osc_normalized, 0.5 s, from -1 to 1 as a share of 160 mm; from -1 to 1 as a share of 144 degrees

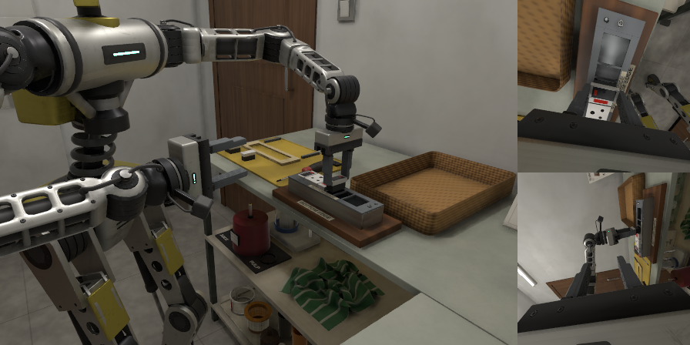R 358 -44 1029, 46 89 0, 0 0 -100, 48. L 487 238 898, 0 0 -100, -58 -82 0, 48. Base. Camera 611 -598 1246, -34 86 -37, 93 36 -2

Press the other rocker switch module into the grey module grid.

[0.000, 0.000, 0.000, 0.000, 0.000, 0.000, 0.12, 0.004, -0.003, -0.077, 0.000, 0.000, 0.000, 0.31, 0.000, 0.000, 0.000]
